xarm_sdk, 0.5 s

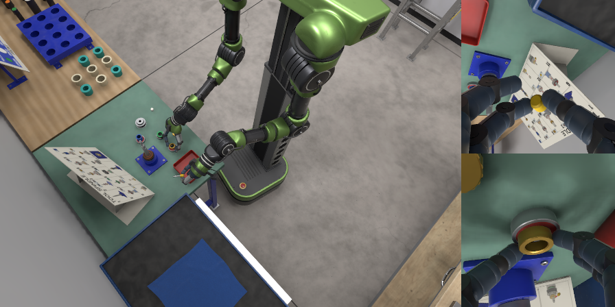R 493 -97 873, 44 38 -81, -46 87 16, 37, tips 0 -23 146, 12 21 146, -12 41 147. L 525 182 1131, 51 -27 -82, 75 61 26, 12, tips 0 12 146, 12 -24 147, -12 -11 147. Base. Camera 591 595 2257, -23 -33 -92, -86 51 3
right.set_servo_cartesian([493.2, -96.9, 873.2, 168.8, 34.0, -158.3])
right.set_gripper_position(250)
right.move_thumb(0.0, -23.2, 146.3)
right.move_index(11.5, 21.0, 146.5)
right.move_middle(-11.5, 40.9, 146.5)
left.set_servo_cartesian([524.6, 181.9, 1130.7, 162.4, 30.9, 119.8])
left.set_gripper_position(83)
left.move_thumb(0.0, 12.0, 145.8)
left.move_index(11.5, -23.7, 146.6)
left.move_middle(-11.5, -11.1, 147.5)
base.move(0.0, 0.0, 0.0)

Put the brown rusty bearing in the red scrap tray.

right.set_servo_cartesian([563.8, -112.4, 926.3, 170.9, 34.5, -154.4])
right.set_gripper_position(484)
right.move_thumb(0.0, -41.9, 145.6)
right.move_index(11.5, 40.6, 146.7)
right.move_middle(-11.5, 53.0, 146.7)
left.set_servo_cartesian([524.9, 182.0, 1130.6, 162.4, 30.9, 119.8])
left.set_gripper_position(0)
left.move_thumb(0.0, 4.4, 142.9)
left.move_index(11.5, -24.4, 147.1)
left.move_middle(-11.5, 0.5, 143.1)
